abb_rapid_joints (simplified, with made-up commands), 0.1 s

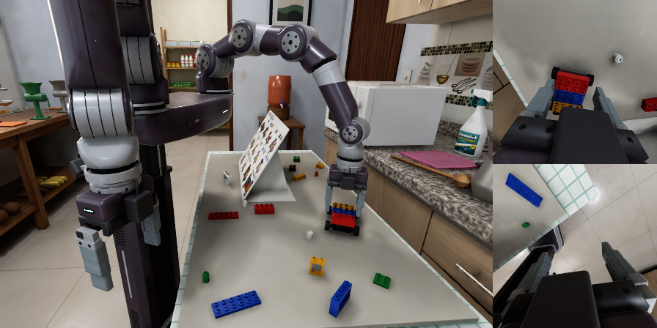R joints 57 35 18 129 -9 -2 -48, 207 -414 985, 0 0 -100, 0 -100 0, 94. L joints -17 67 18 63 0 32 -71, 523 45 890, 0 0 -100, -100 -4 0, 72. Torso joints 859. Base. Camera 490 -665 1262, -32 88 -34, 94 35 1
T_ROB_R: MoveAbsJ [57.3,34.8,18.1,128.6,-9.0,-1.7,-48.3], v10, fine, tool0;
T_ROB_R: g_MoveTo 94.0;
T_ROB_L: MoveAbsJ [-17.2,66.9,17.9,62.9,0.1,32.0,-70.6], v10, fine, tool0;
T_ROB_L: g_MoveTo 71.6;
Set_torso [859.3];
Set_base [0.0,0.0,0.0];

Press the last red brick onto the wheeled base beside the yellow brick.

T_ROB_L: MoveAbsJ [-18.3,61.7,20.2,68.0,0.0,30.0,-55.1], v300, fine, tool0;
T_ROB_L: g_MoveTo 77.6;
Set_base [0.1,0.0,0.0];
